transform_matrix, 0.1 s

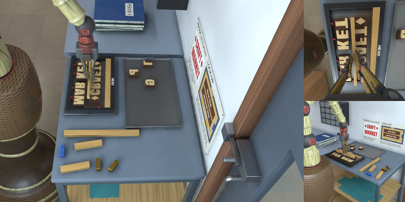R 438 23 84, 1 -1 -100, 100 3 1, 11. Base. Camera 573 -1047 1197, 10 63 -77, 99 -5 9
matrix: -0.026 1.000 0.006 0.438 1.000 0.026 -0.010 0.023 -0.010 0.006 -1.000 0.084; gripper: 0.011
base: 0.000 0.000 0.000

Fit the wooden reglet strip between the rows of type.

matrix: -0.028 1.000 0.004 0.432 1.000 0.028 -0.002 0.033 -0.002 0.004 -1.000 0.078; gripper: 0.000
